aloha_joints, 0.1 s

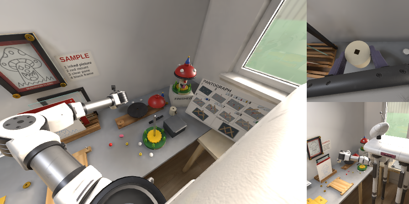R joints -36 102 108 106 137 71 -100, 878 -76 896, 74 19 -64, 24 -97 -1, 57. Torso joints 618. Base. Head -31 43. Camera 241 -43 1416, 63 -38 -68, -52 -85 0
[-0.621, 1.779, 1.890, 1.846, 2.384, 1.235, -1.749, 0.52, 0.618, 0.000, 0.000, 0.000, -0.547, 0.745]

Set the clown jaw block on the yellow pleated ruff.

[-0.698, 1.826, 1.877, 1.929, 2.389, 1.092, -1.653, 0.43, 0.619, 0.000, 0.000, 0.000, -0.546, 0.745]
